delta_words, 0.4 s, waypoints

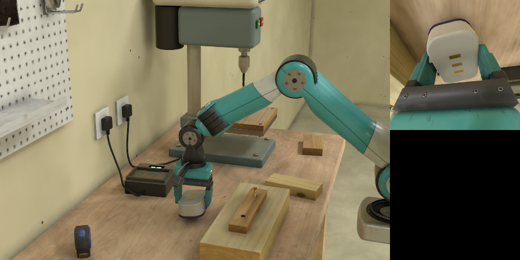R -8 685 1435, -1 100 0, -97 -1 23, 73. Camera 741, 0 32 95, 100 0 0

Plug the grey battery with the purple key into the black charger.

R right 7 away 1 tipaway 0 close 10
